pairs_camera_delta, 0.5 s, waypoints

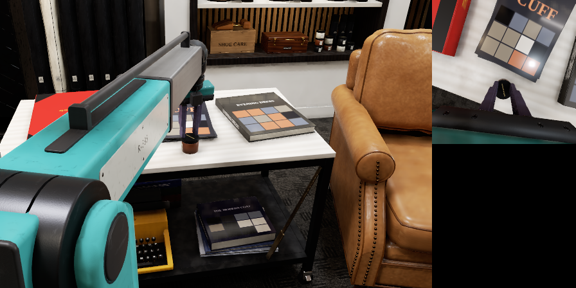R -86 -39 1322, -9 80 59, 90 -19 40, 32. Camera 1282, 3 -87 -48

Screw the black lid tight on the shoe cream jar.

position x=+5 y=+11 z=+8 rotation rx=-1.1 ry=+24.9 rz=+13.6
